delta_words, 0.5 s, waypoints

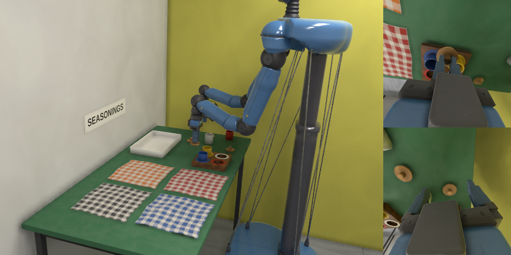R 104 715 2281, 0 100 0, 29 0 96, 94. L 51 689 1868, 0 100 1, 29 0 96, 16. Base. Camera 1614, 1 31 95, 100 -4 0

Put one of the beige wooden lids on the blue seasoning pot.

R right 0 L right 45 down 9 near 57 tipaway 0 close 7
